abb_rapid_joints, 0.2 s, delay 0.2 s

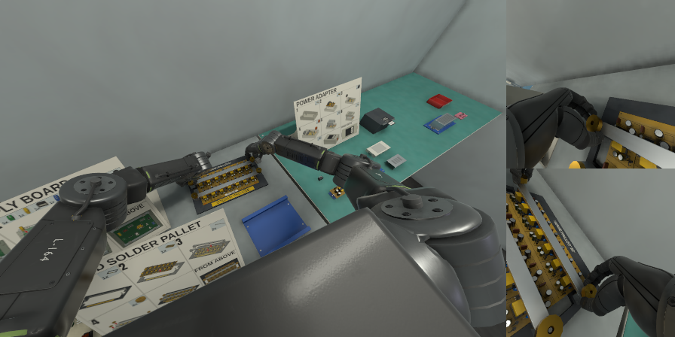R joints 37 40 -55 76 50 -42 6, 575 -224 850, -2 -1 -100, 91 41 -2, 18, tips 10 25 104, 20 54 105, 6 58 104, -9 36 47, -18 35 42. L joints 72 2 -118 57 55 -77 130, 570 78 849, 0 0 -100, -55 -84 0, 25, tips 12 -19 105, 19 -58 106, 5 -56 106, -8 -36 47, -18 -35 43. Torso joints 841. Base. Camera 120 -29 1499, 52 -23 -83, -40 -92 0
T_ROB_R: MoveAbsJ [37.0,39.6,-55.1,76.4,50.0,-41.7,5.9], vmax, fine, tool0;
T_ROB_R: g_MoveTo 18.0;
T_ROB_R: Set_thumb [10.5,25.2,103.8];
T_ROB_R: Set_index [19.6,53.9,105.0];
T_ROB_R: Set_middle [5.8,57.6,104.5];
T_ROB_R: Set_ring [-8.7,36.1,46.7];
T_ROB_R: Set_little [-18.4,35.2,42.5];
T_ROB_L: MoveAbsJ [71.5,2.4,-118.2,57.2,55.4,-77.2,130.3], vmax, fine, tool0;
T_ROB_L: g_MoveTo 25.2;
T_ROB_L: Set_thumb [12.1,-19.0,104.7];
T_ROB_L: Set_index [19.3,-57.5,105.9];
T_ROB_L: Set_middle [4.6,-56.1,105.8];
T_ROB_L: Set_ring [-8.1,-36.2,46.9];
T_ROB_L: Set_little [-18.3,-34.7,42.8];
Set_torso [840.5];
Set_base [0.0,0.0,0.0];

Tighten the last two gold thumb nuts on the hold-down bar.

T_ROB_R: MoveAbsJ [29.0,25.2,-42.6,80.0,2.6,-72.4,69.2], vmax, fine, tool0;
T_ROB_R: g_MoveTo 2.9;
T_ROB_R: Set_thumb [13.7,35.8,100.9];
T_ROB_R: Set_index [18.8,49.0,103.9];
T_ROB_R: Set_middle [5.2,48.1,101.7];
T_ROB_R: Set_ring [-8.8,36.3,46.4];
T_ROB_R: Set_little [-18.1,34.9,42.8];
T_ROB_L: MoveAbsJ [69.5,-0.8,-115.1,49.4,58.3,-81.5,133.7], vmax, fine, tool0;
T_ROB_L: g_MoveTo 34.5;
T_ROB_L: Set_thumb [12.1,-15.7,104.1];
T_ROB_L: Set_index [19.3,-63.1,104.9];
T_ROB_L: Set_middle [5.6,-63.0,105.1];
T_ROB_L: Set_ring [-8.1,-34.6,52.7];
T_ROB_L: Set_little [-18.4,-32.7,48.2];
Set_base [-0.1,-0.1,0.0];
